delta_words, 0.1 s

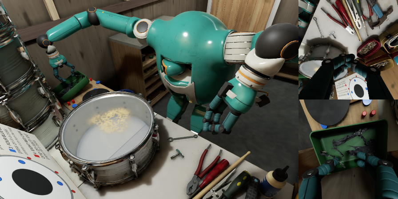R -544 510 880, 10 99 9, -76 13 -63, 43, tips 0 -31 145, 12 29 146, -12 29 146. L 137 350 288, -40 91 -7, 2 -6 -100, 0, tips 0 -1 139, 12 7 141, -12 1 145. Base. Camera 1378, -5 64 77, 100 7 0

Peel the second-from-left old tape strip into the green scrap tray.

R right 1 up 2 close 3t500500501i500501501m500501501 L right 0t500508503i500487507m500493503 B500500500
